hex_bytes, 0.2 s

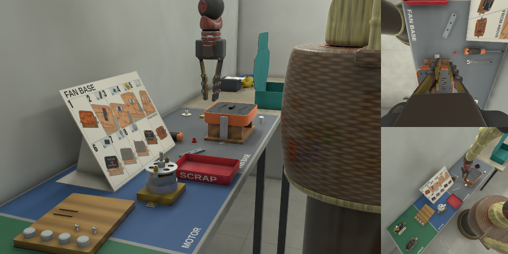R 66 241 1260, 1 100 1, -95 0 31, 20. Base. Camera 414, 0 27 96, 100 0 0

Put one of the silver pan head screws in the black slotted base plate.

A4A8C28037FF8067CFD9C800800800
